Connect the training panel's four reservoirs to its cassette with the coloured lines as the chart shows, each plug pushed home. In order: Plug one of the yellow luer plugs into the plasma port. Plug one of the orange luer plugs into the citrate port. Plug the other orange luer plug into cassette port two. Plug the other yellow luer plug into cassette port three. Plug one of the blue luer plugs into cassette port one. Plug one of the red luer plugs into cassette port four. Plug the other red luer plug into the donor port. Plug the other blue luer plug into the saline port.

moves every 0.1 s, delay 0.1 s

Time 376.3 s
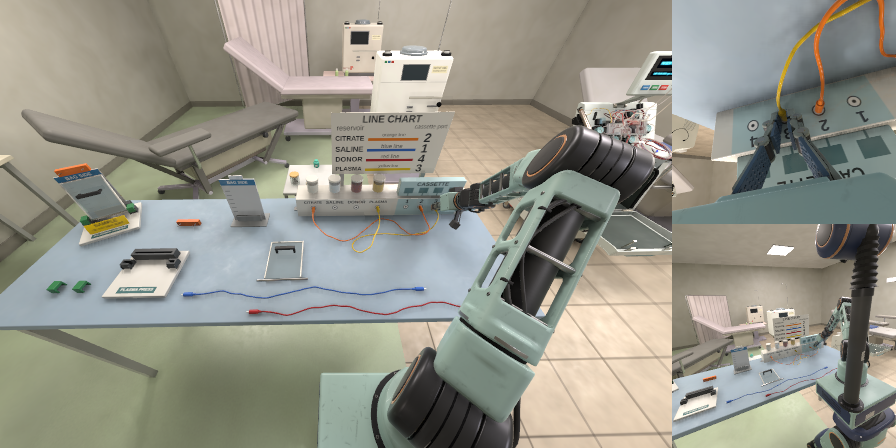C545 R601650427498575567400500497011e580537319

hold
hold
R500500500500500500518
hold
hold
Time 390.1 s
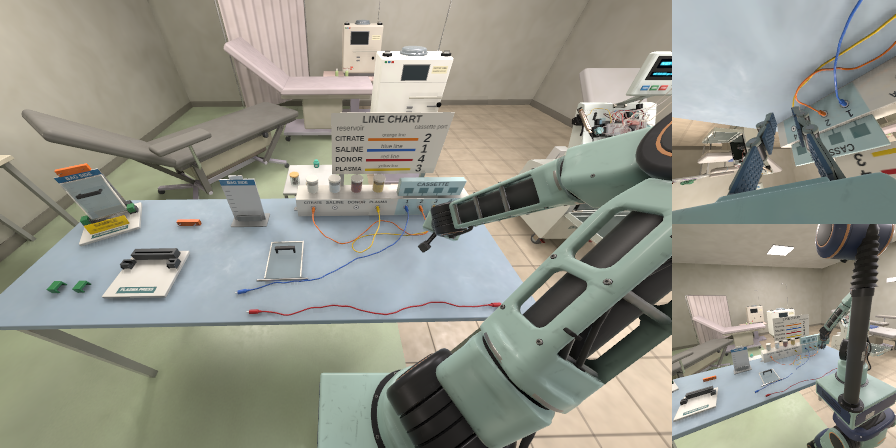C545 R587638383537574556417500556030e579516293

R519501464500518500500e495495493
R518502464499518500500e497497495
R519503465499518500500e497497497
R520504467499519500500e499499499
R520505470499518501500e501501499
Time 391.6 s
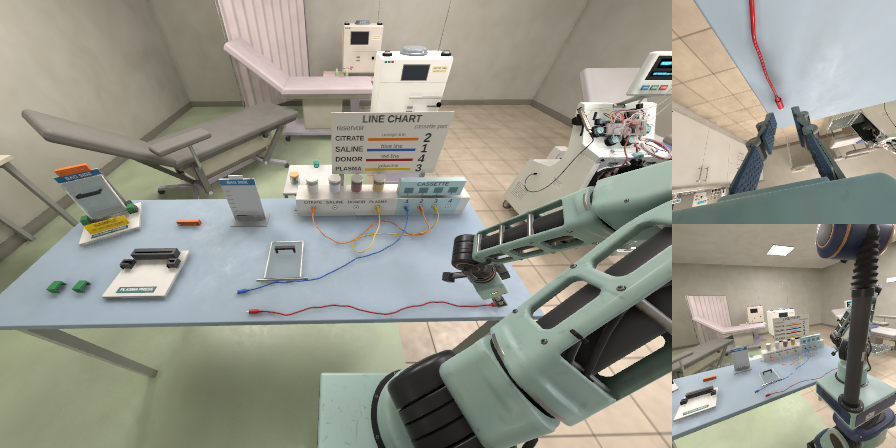C545 R616652330563578502496500600030e587520289

hold
R500500501
R501502501500500500492
R503510499
R505517499
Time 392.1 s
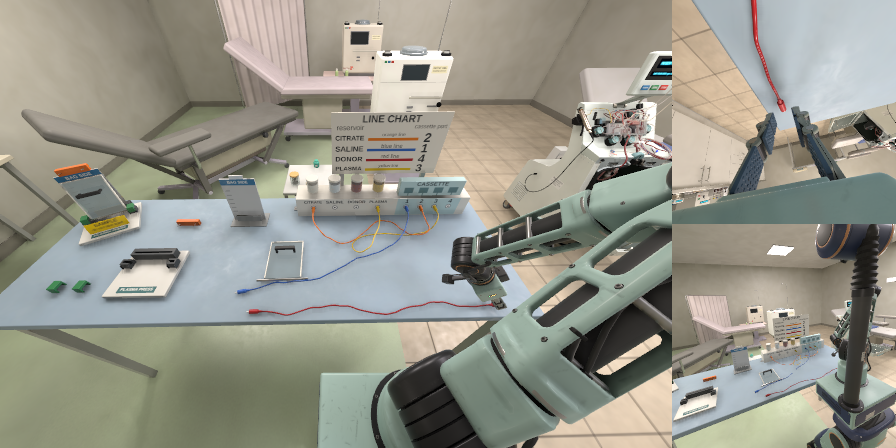C545 R616652330563577502496500600028e587520289

R506517500
R505513500
R502507499
R501503500500500501478
hold
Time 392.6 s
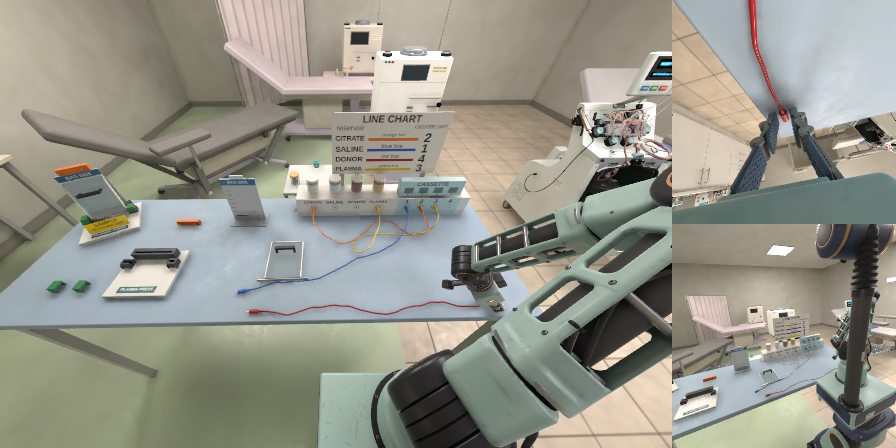C545 R618659330564577502496500600022e592526292

hold
hold
hold
hold
hold
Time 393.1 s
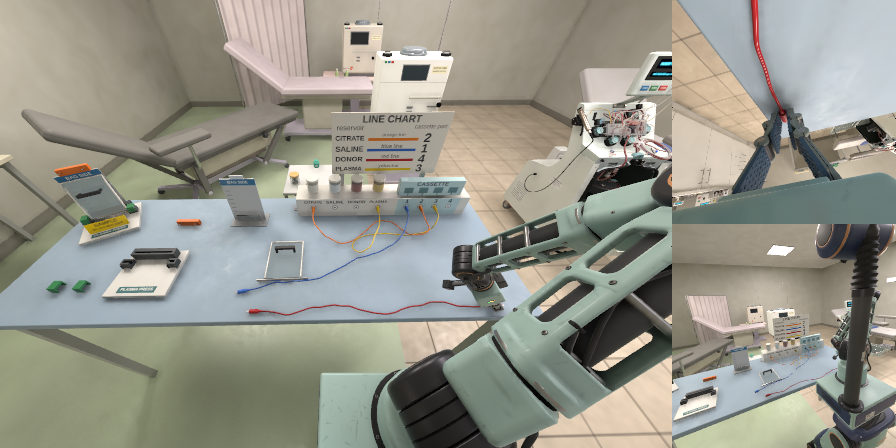C545 R618659329563578502497501600011e592526292

hold
R500489504500496500500e495491491
R500477508500493500500
R500472516500488500500
R499475527500484500500
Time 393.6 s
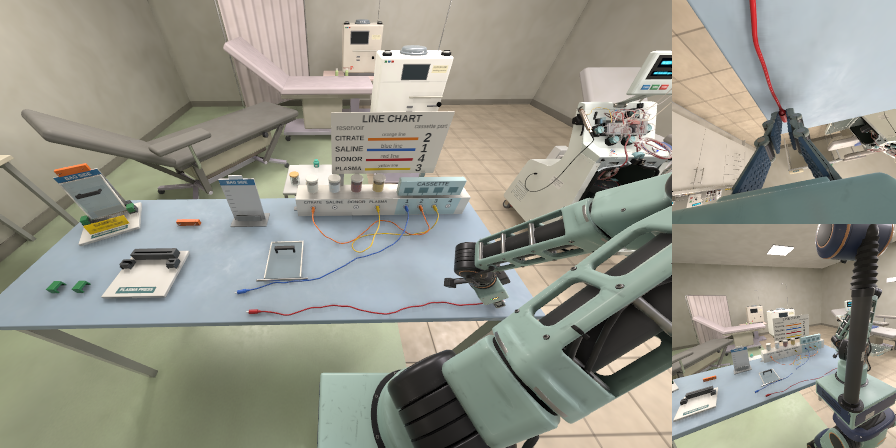C545 R618653332563578507489500599011e586519287

R500480533500482500500
R500483536501481500500e492491492
R500487537501481500500e497496494
R500489538500481500500e499498497
R499491538500482500500e500500499
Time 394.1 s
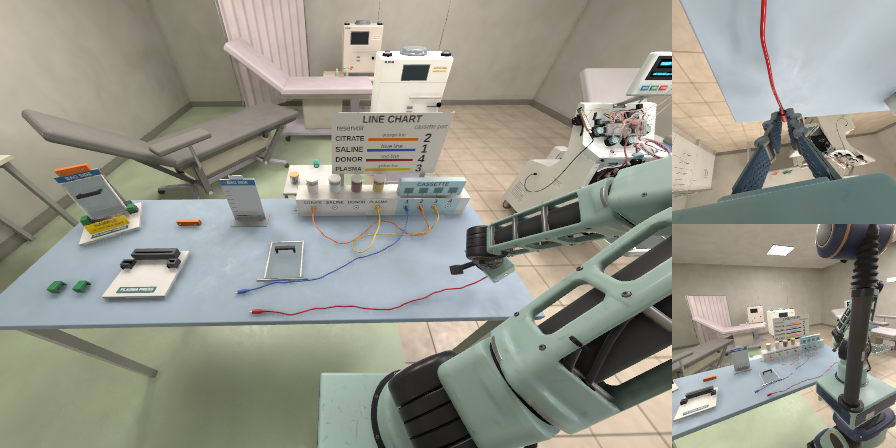C545 R618644349557578526459500591011e582515284

R499491539501482500500e502502501
R500494539501482500500e505504502
R500496539500481500500e507507504
R499499539500481500500
R499500539501482500500
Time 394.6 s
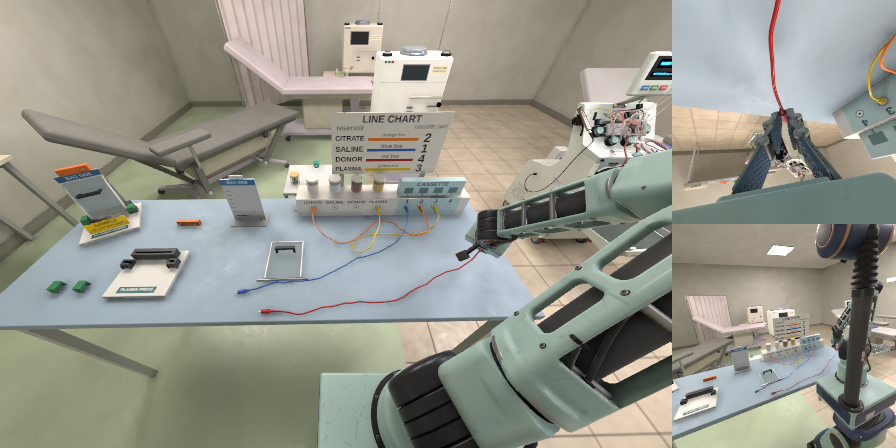C545 R617640372543578545428500569011e584517287

R500502538501482499500
R500503538501482499500
R499505539501481500500
R499507538500482500500
R499507538500482500500
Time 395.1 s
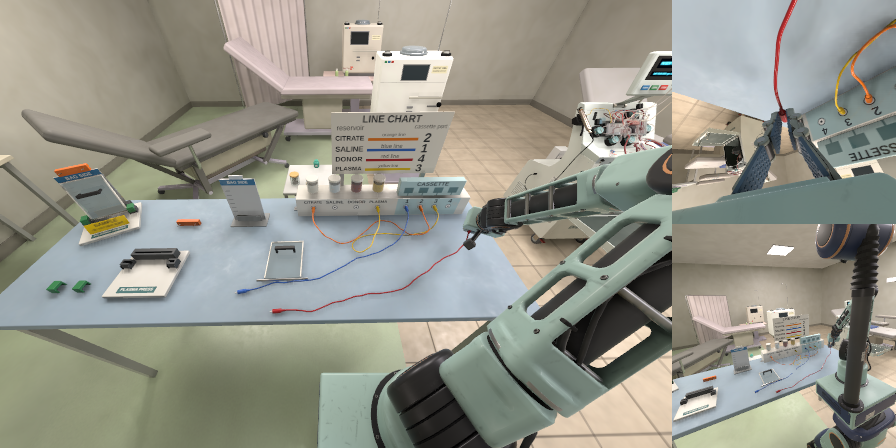C545 R617642394525578558408500540011e586524297

R498507539500482500500
R499507539501482500500e493518533
R499507538501482500500e496522531
R499506533500484499500e500523525
R499505527500488499500e501521519
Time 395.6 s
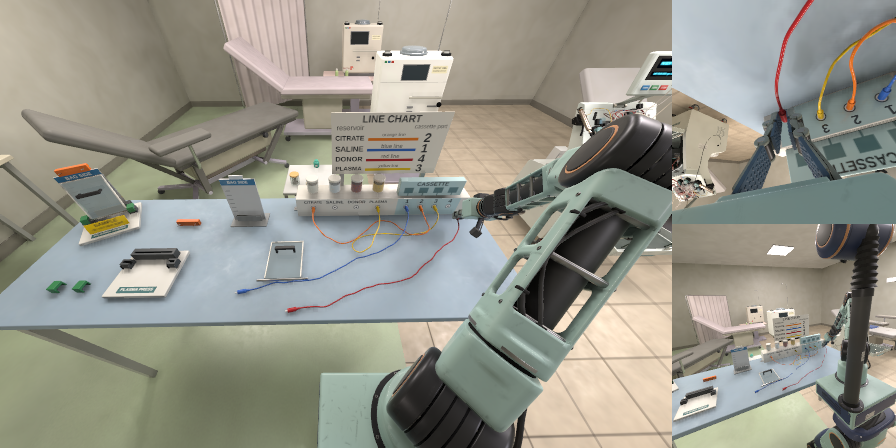C545 R616647415504578562400500506011e583534314

R499503518501494500500
R500502509501498500500
R500500503
hold
hold
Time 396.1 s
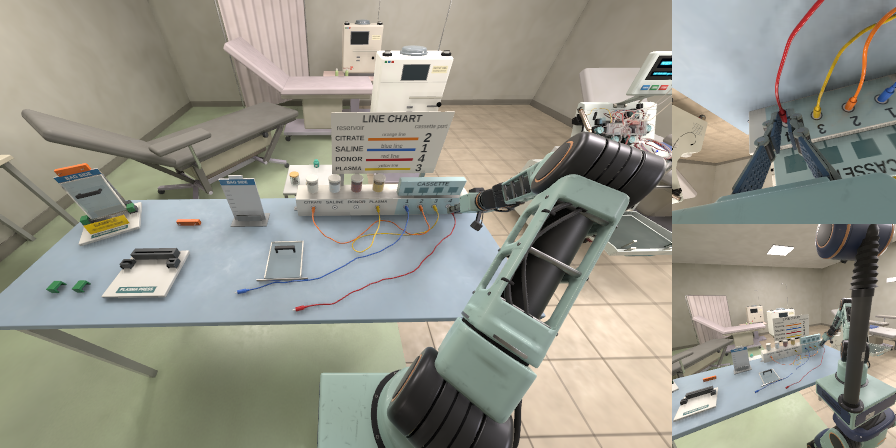C545 R616648422498578563400500497011e583538318

R500500500
hold
R500501502499499500500
R500501504499497500500
R500502505
R501502504
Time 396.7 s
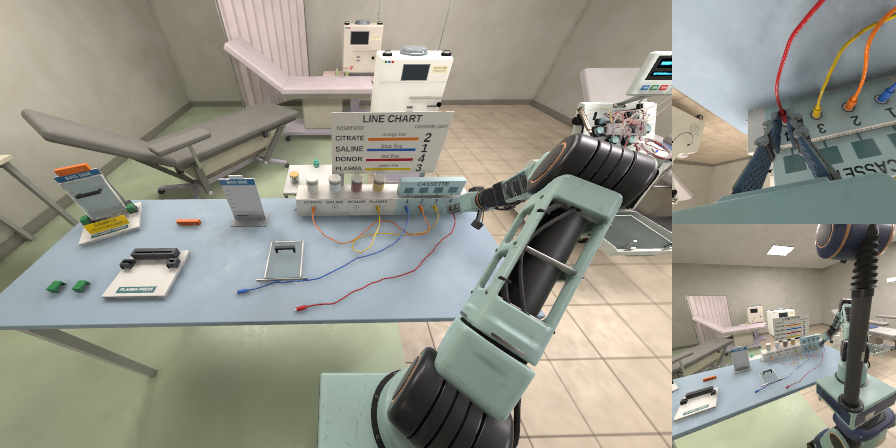C545 R616648423497578562400500495011e582540319

R500502505
R500501506501500500500
R499500506
R497499507501499500500
R497498509502499500500
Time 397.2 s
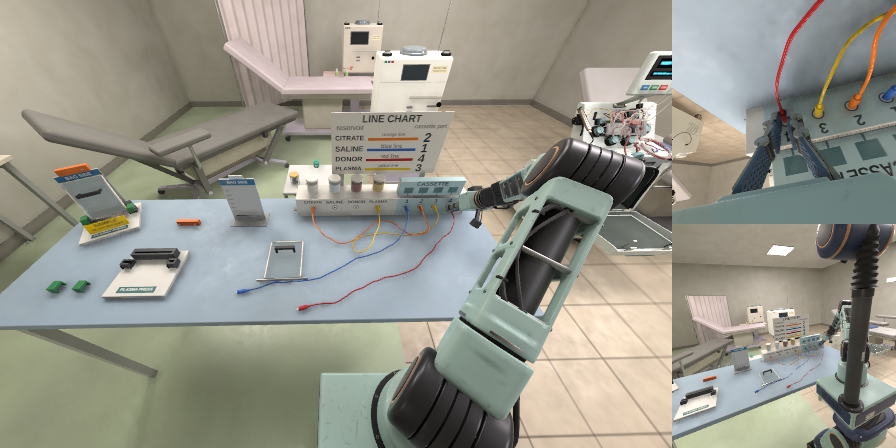C545 R616649425497578563400500495011e582542321

R497497511
R496497514503500500500
R495497517
R495496519504499500500
R494496521
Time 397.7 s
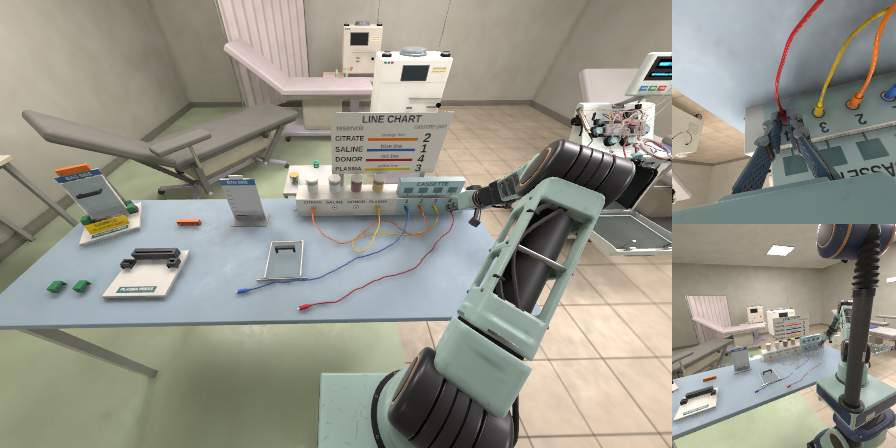C545 R616649428497578563400500495011e582543323

R494496518
R495496517
R496497512503500500500
R497498506502500500500
R498499501501499500500
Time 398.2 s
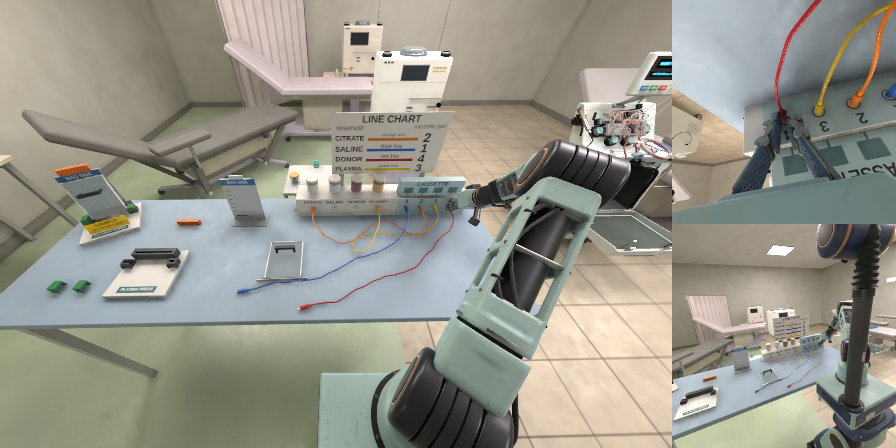C545 R616649427497578562400500495011e581542322

R499500498
R499500497500500501500
hold
hold
R500499499500500500500
hold
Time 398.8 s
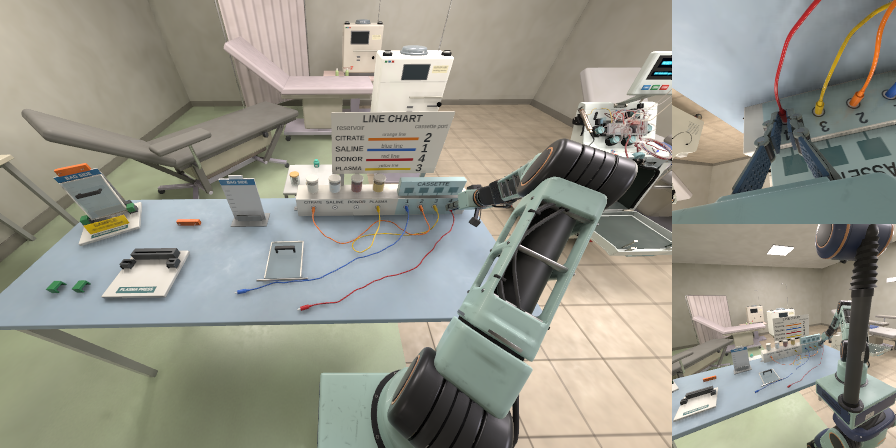C545 R616649427497578563400500496011e582542321

R500499499
hold
R500500500
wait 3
R500500500500500500519
hold
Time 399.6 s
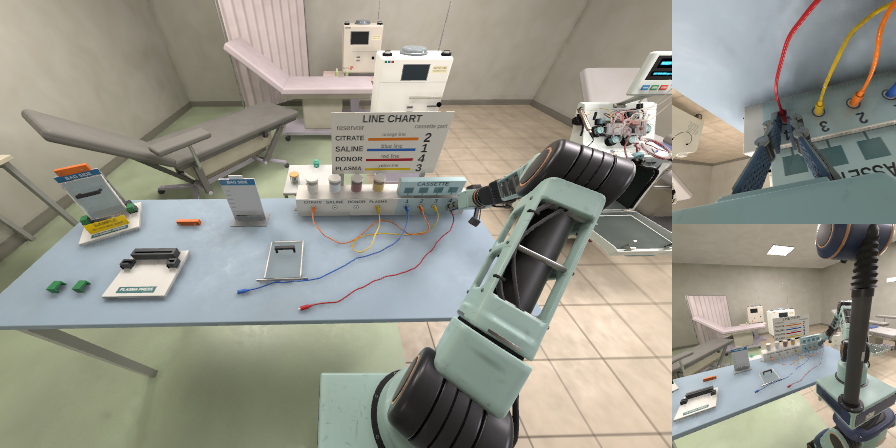C545 R616649427497578563400500495012e582542322

hold
hold
hold
R498494492500498500500
R496485479500497500500
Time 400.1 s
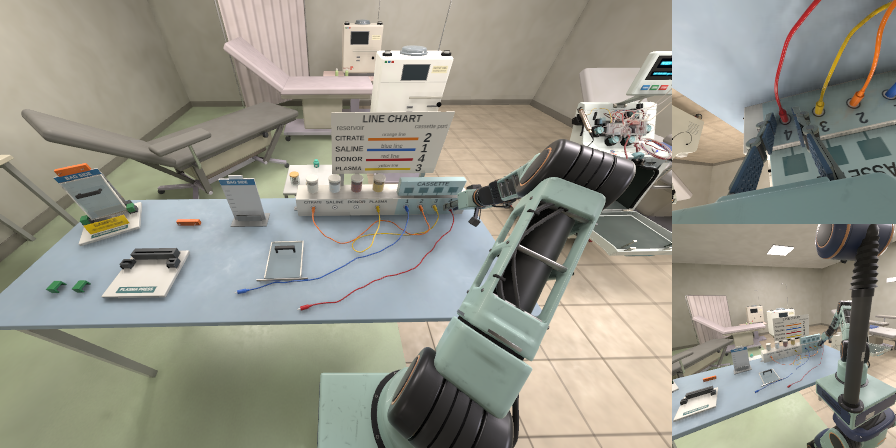C545 R616648426496578563400500494030e582541320

R488480469500493500500
R474482466499487500500
R463486467499484500500
R457489468499483500500
R456491469499482501500
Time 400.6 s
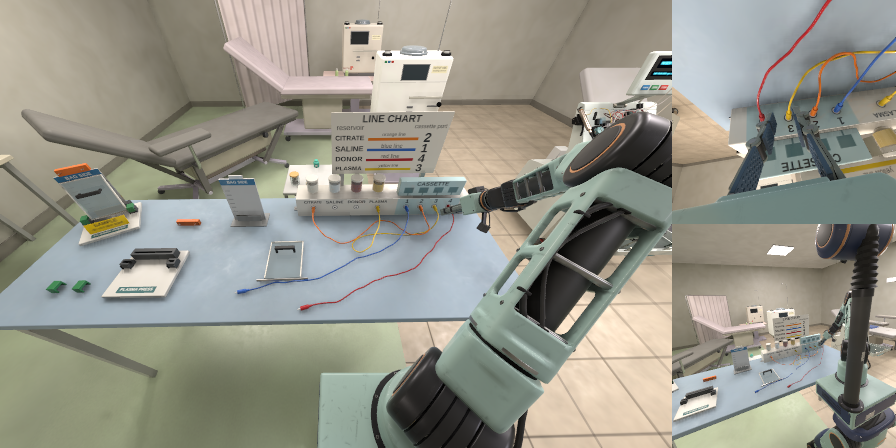C545 R601639408483578560404501472030e582527306

R456493471499482501500
R455494470500482501500
R453493470500483500500
R455494471499483500500
R454495471499482501500
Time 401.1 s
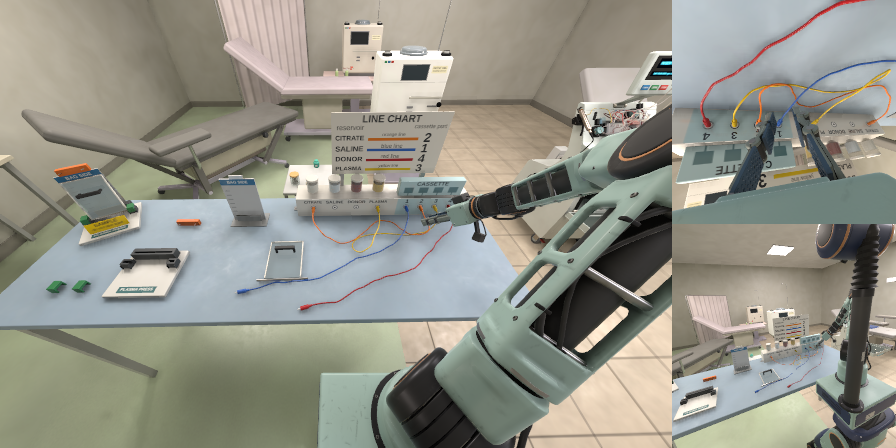C545 R577635392466578552417501444030e579518297

R455496470499483501500e488488492
R454496470499483500500
R454497471499483500500
R455499470499482501500
R456501470500483501500
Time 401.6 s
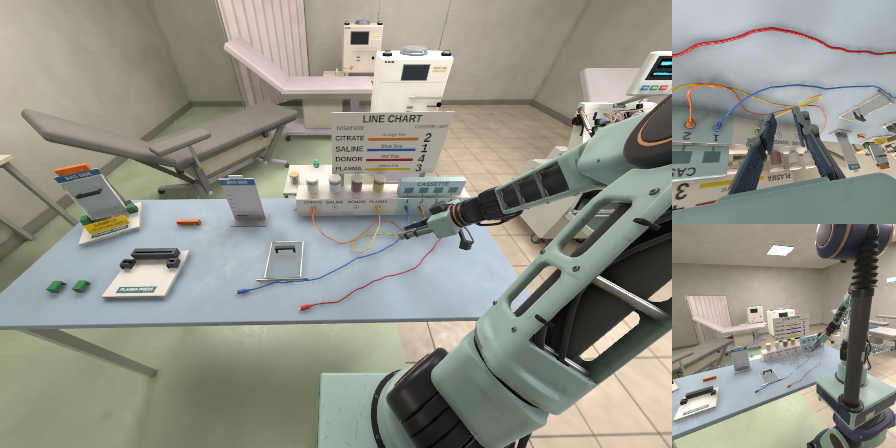C545 R552633375451579537440500420030e573512292

R456502471500483500500
R455503470499483500500
R455503471499483500500
R456505471500483500500
R456506471500484500500
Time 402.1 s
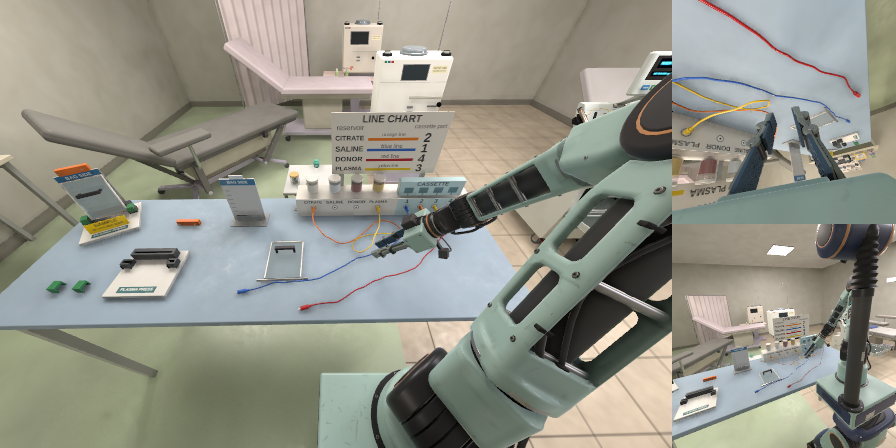C545 R527635359442579520468501405030e567509291

R456507471499484501500
R456508471499483501500
R457509471499483500500
R456509471500483500500
R456509471500483500500
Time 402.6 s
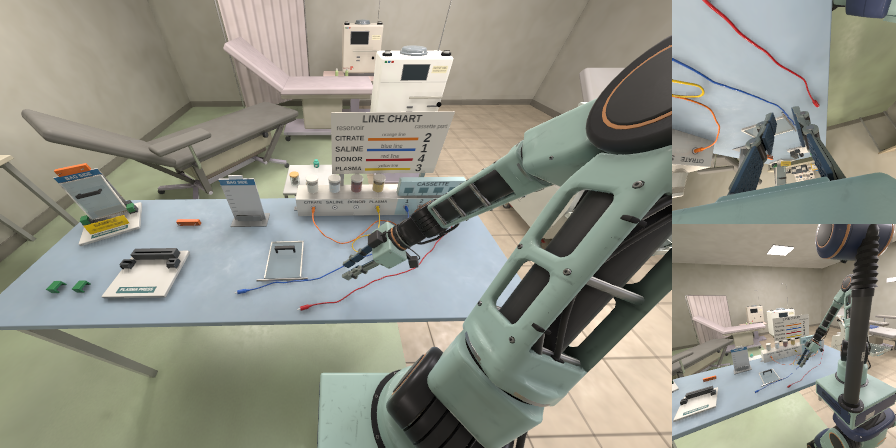C545 R503639342439579501499500400030e564510297

R458511471500484500500
R459514474500485500500
R462516476500485500500
R471519482500488500500e490516530
R482522490500492500500e494518528
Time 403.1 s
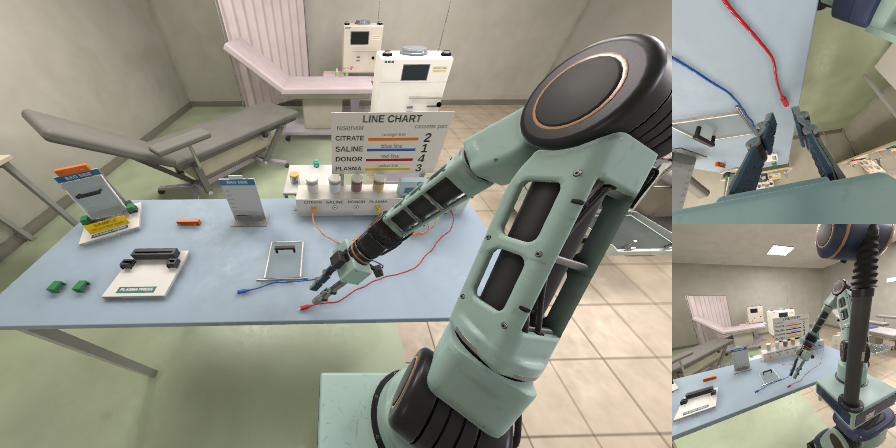C545 R484646329441579484525500403030e560515308

R491517495e498515520
R497507499500499500500e500507508
Re500501501
hold
hold
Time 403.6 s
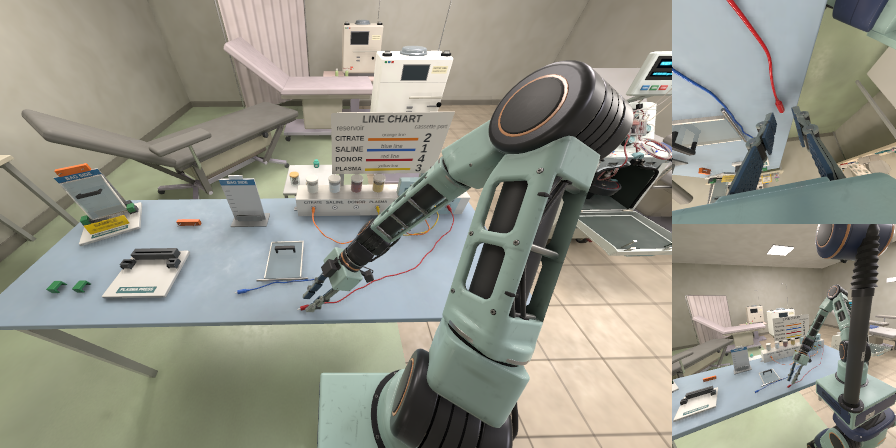C545 R480652327442579481531500405030e558520316

hold
hold
R500500501
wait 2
R500501500500500500492
R497509500
R493516500
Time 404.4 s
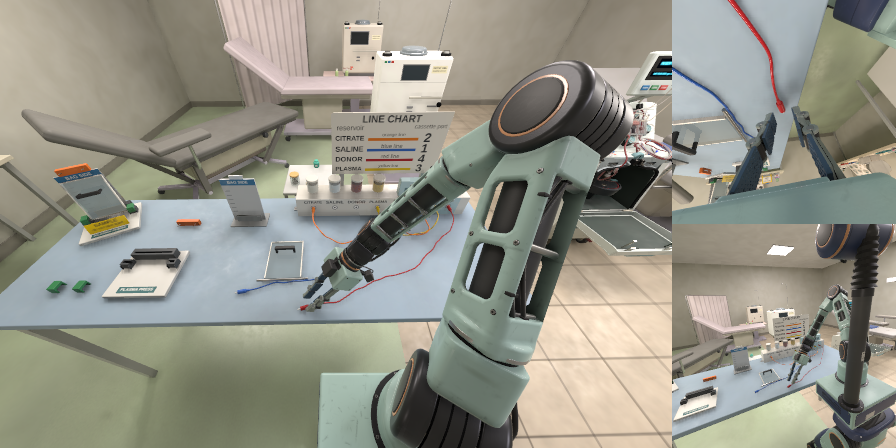C545 R480653328442579481530500405024e558522318

R493517500
R496514499
R498508499
hold
R499502500500500500490
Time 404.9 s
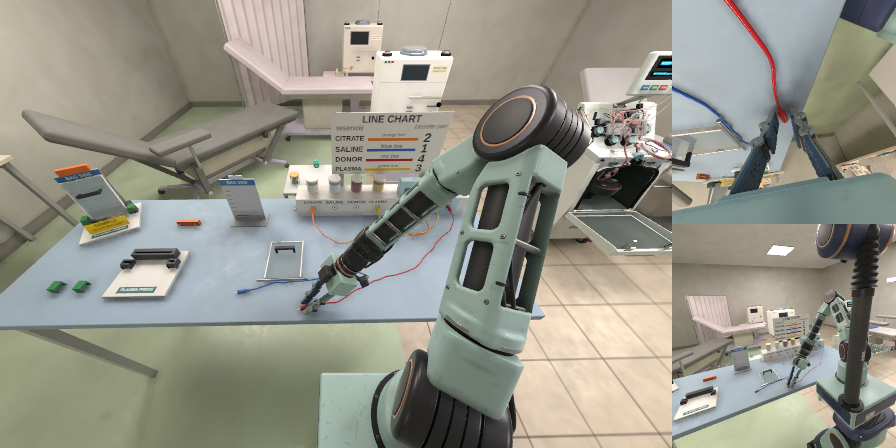C545 R477659327442579481531500405022e559527323

R499502500500500500490
R499502500500500500479
hold
hold
hold
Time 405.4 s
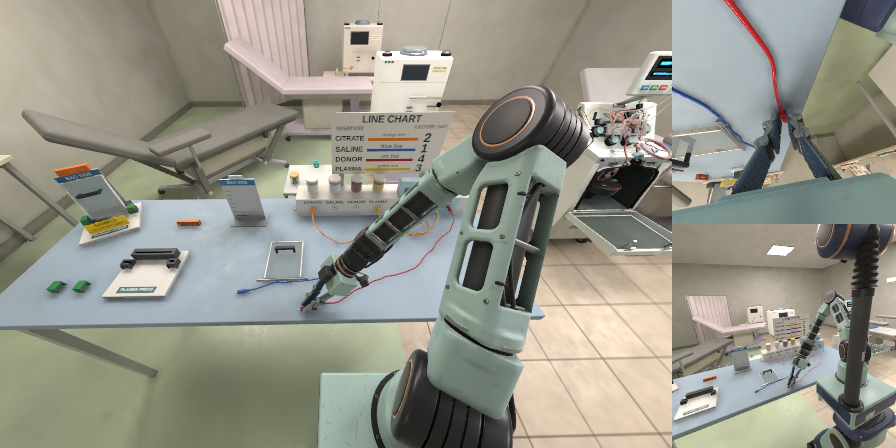C545 R477659327442579481531500405011e559528324

hold
hold
hold
hold
R500489503500503500500
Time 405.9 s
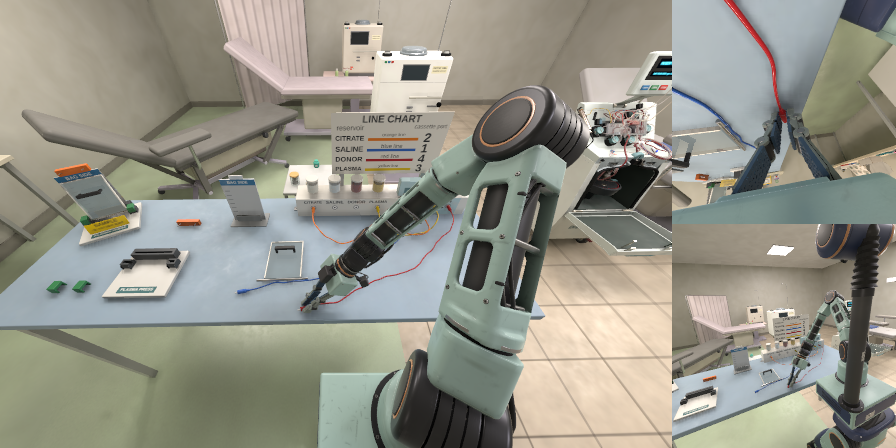C545 R477659327442579481531500405011e559528324

R502477506501507499500
R507473513501512498500
R511477521500516499500
R514482527499518499500e500483476
R515485530500519499500e498485479
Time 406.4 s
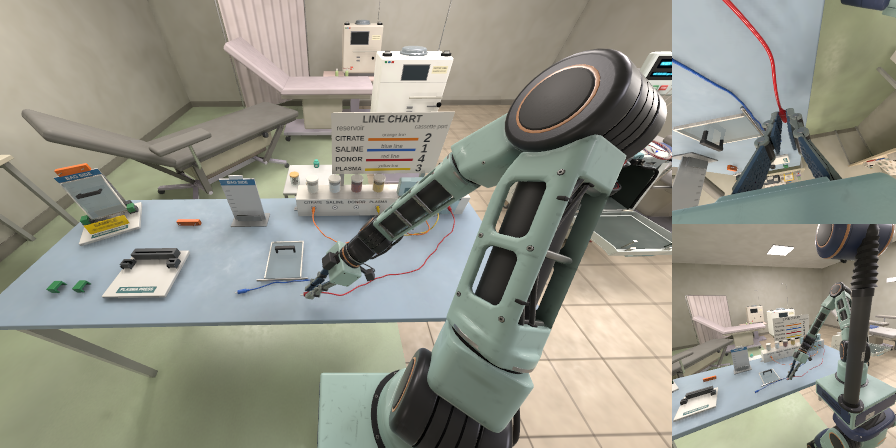C545 R482647336441581496507500400011e559516310

R515487530500518498500e498488483
R516489531500518498500e499491486
R515491531500518499500e498493489
R516492531500519499500
R516493532500519499500
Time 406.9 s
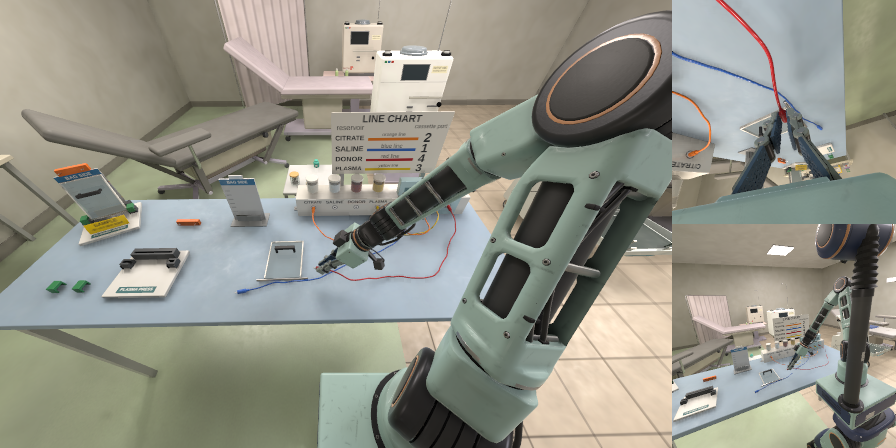C545 R490641353445582515472499404011e557511302

R517494533500518499500
R517496532500518499500
R516497532500519500500
R516498532501519500500
R517499533501519500500
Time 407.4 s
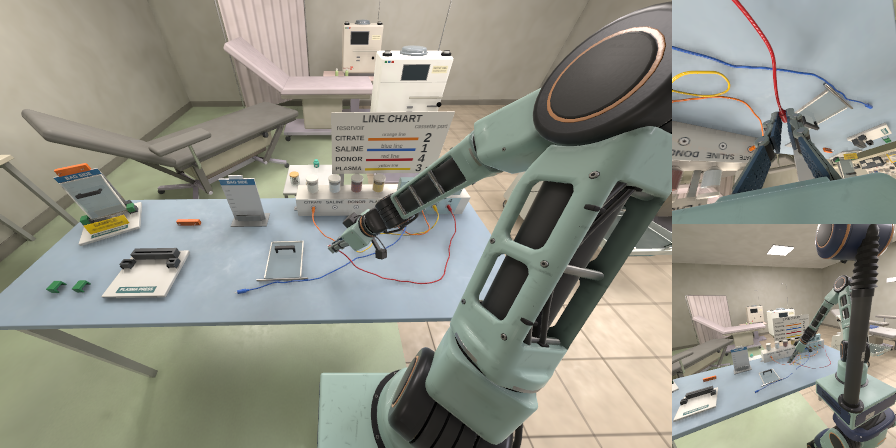C545 R498639369454583531443499418011e557510302

R517501532500519500500
R517502532501518500500
R517504533501519500500
R517504533501519501500
R516505532501518501500e521519515
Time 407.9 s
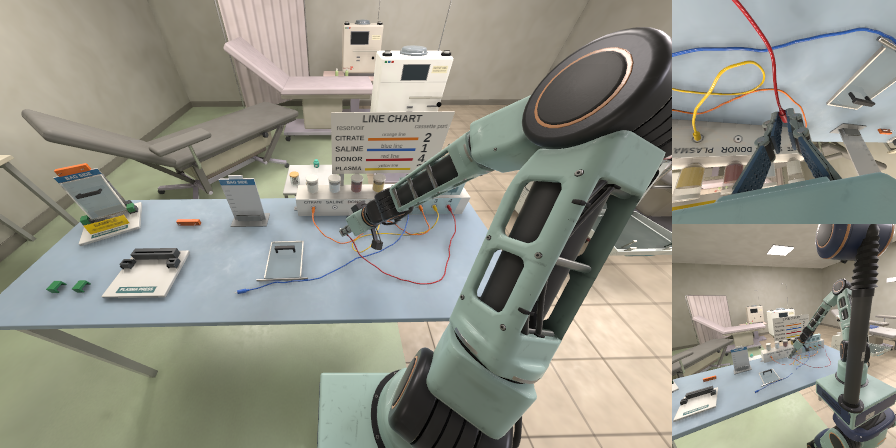C545 R509641389469582547416499446011e560515308

R517506532502518500500e522522516
R517506532502519500500
R514505532503518501500
R512506534503519501500
R511506534502518501500
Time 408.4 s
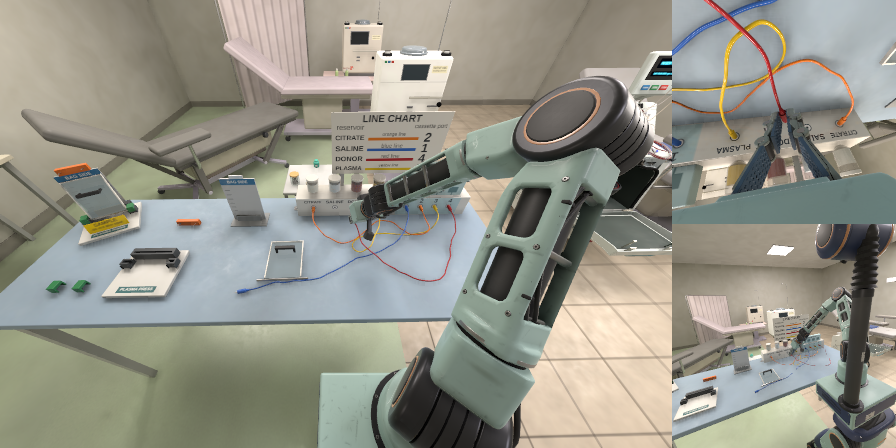C545 R516644405485581557403500474011e567524316

R507506531502517500500e494518522
R503505528502514500500e493518521
R501504519502508500500e495512513
R500502510e497506506
Re500502502
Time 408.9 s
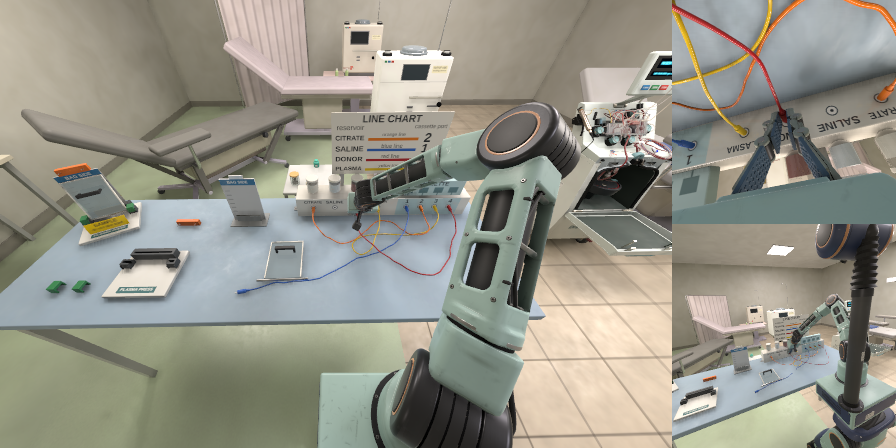C545 R519647419499579561400500498011e564533326

hold
hold
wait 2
R500501501
R501502502499501500500
R501502503
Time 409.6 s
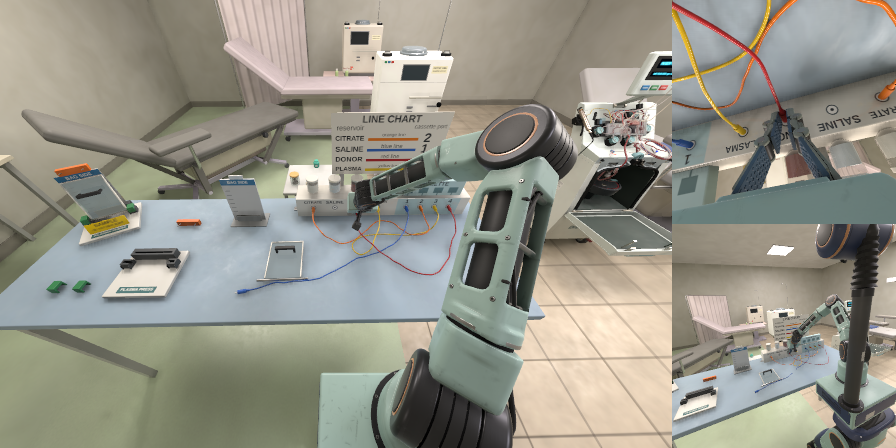C545 R519648419499579561400500498011e563534327

R500502504
R500502505
R501502506501500500500
R501501506
R501499507501500500500
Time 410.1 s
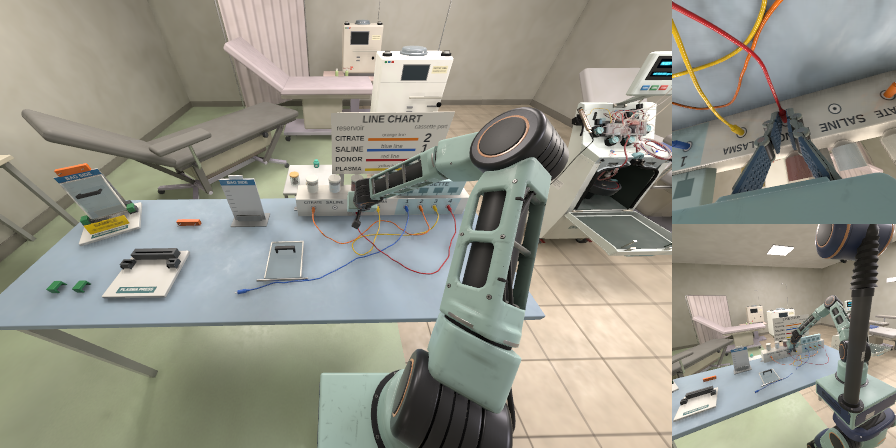C545 R519649422499579561400500499011e563536329

R501498509502500500500
R501498511
R501497513
R501497515503500500500
R501497517504500500500
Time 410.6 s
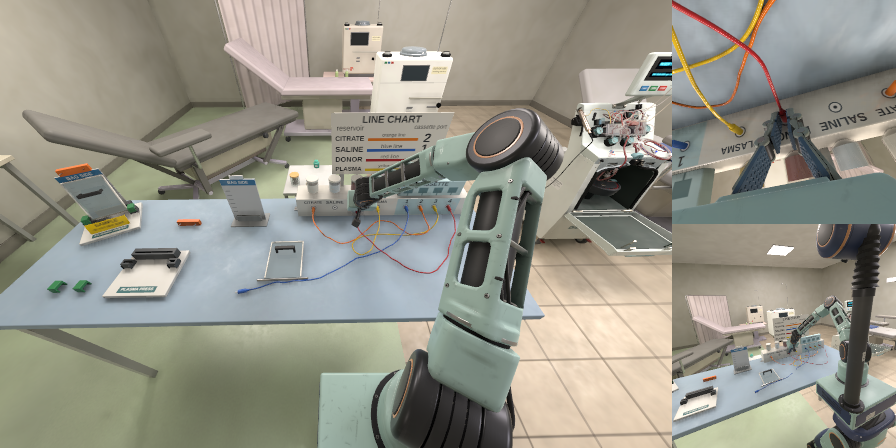C545 R519649424499579561400500498011e562536330

R502496517505500500500
R502496517
R502496516
R501497512502501499500e502504501
R501498506501501499500
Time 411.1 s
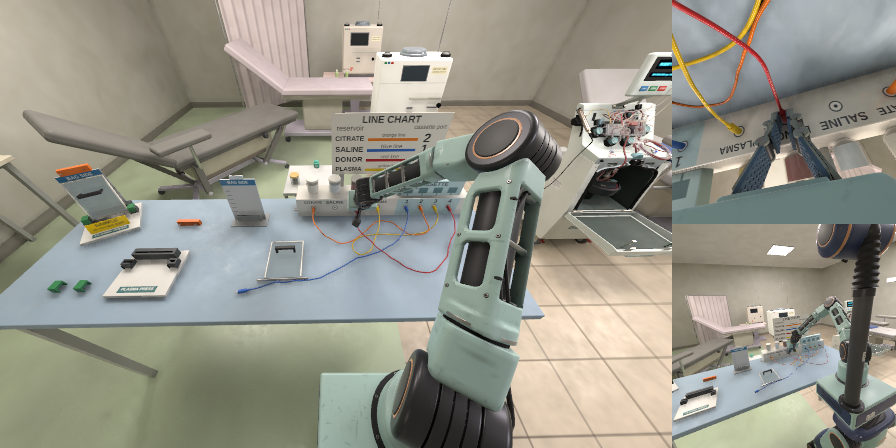C545 R519649424499579561400500499011e562536330

R500499502501500500500
R500499498500500500500
R500499497
hold
hold
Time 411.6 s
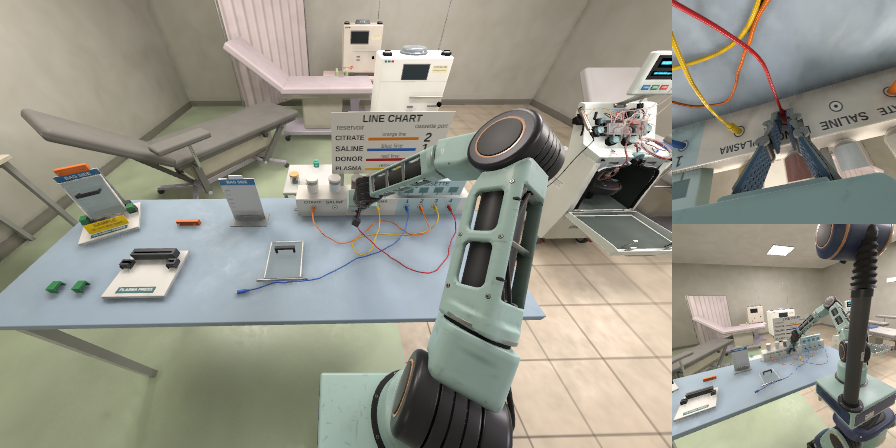C545 R519649423499579561400500499011e563536329

R500499499
hold
hold
hold
R500500500
hold
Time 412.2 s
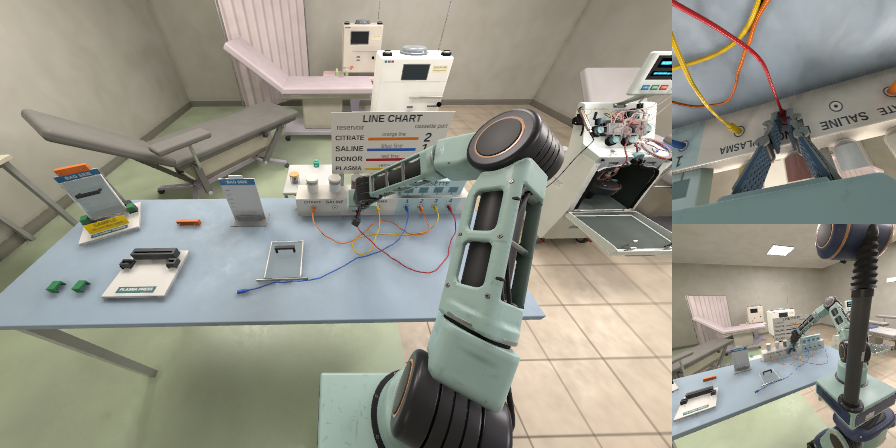C545 R519649424499579561400500499011e562536329

hold
hold
R500500500500500500519
hold
hold
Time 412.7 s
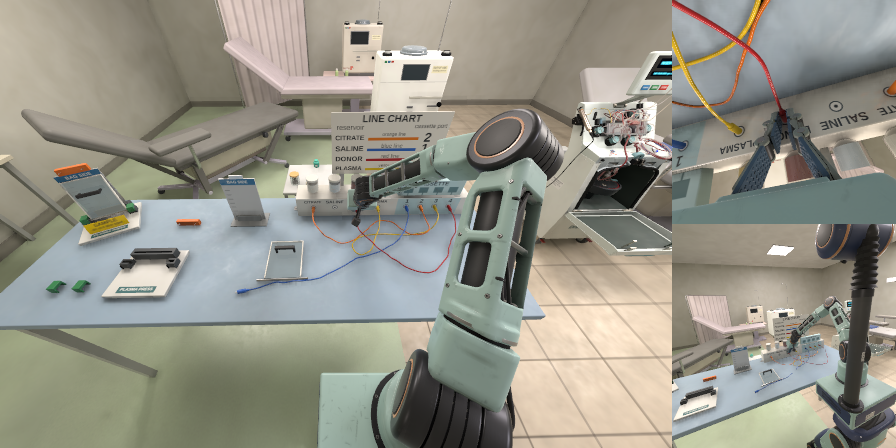C545 R519649424499579561400500499017e562536329

hold
hold
hold
R500498497
R498489486500498500500
R494482474500494500500
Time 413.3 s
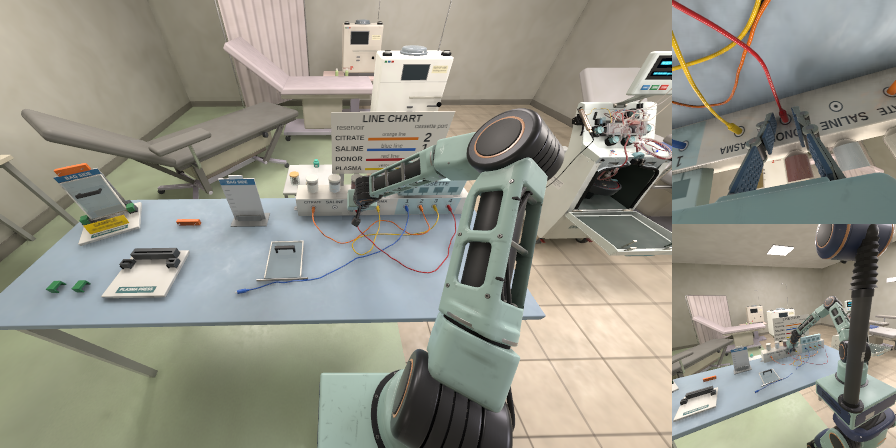C545 R519648422499579561400500498030e563534327

R485481468500489500500
R477486469500484500500e504482480
R471490469500481500500e504486484
R468493470500481500500e501488487
R466494472500482500500
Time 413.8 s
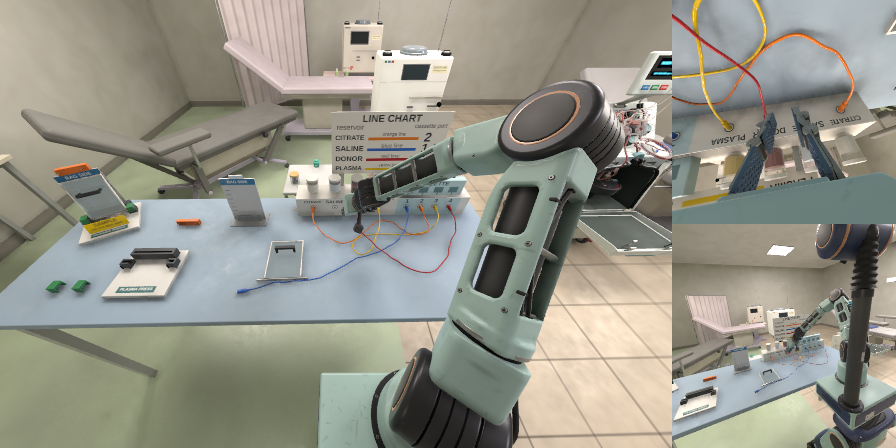C545 R508639406483579559404500472030e564524317

R466496472500482500500
R466496471500481500500
R466496471500481501500
R466497472500482501500
R466498472500482500500
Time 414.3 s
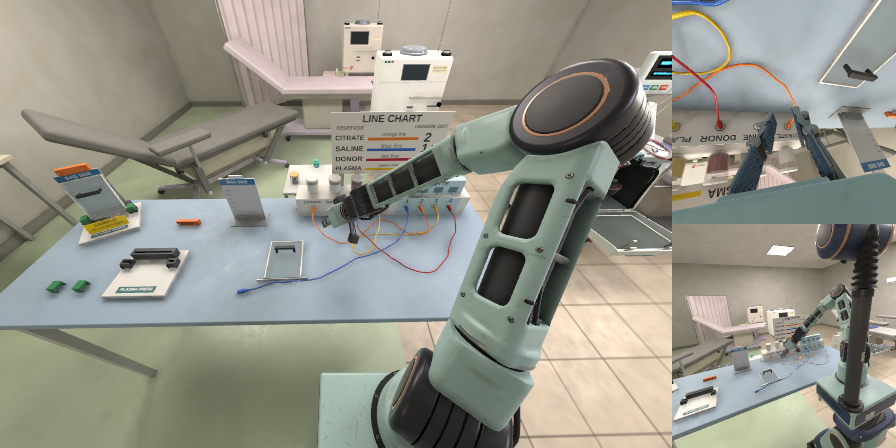C545 R489637390463578550419500441030e561519313

R465499472500481500500
R466500471500481501500
R467501471500482501500
R466501472500482500500
R465502471500481500500
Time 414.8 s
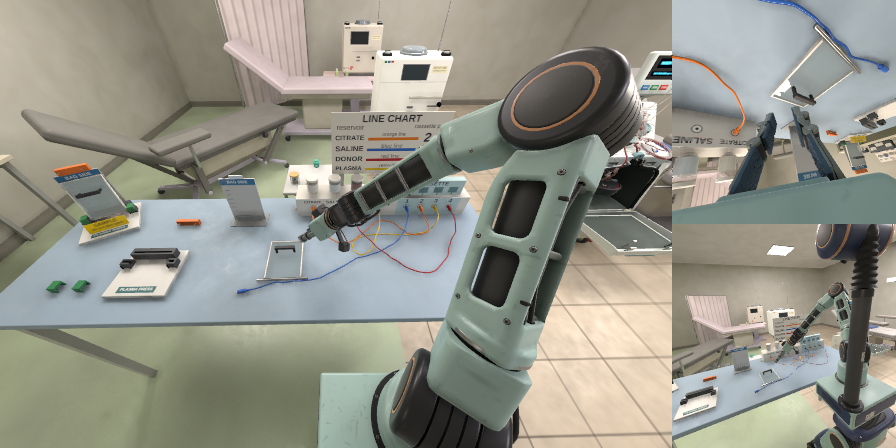C545 R472636376449578537442500419030e556518314

R466504472500482501500
R467505471500482501500
R466506471500481501500e478502509
R466506471500481500500e475503510
R466507473500482500500e476505511
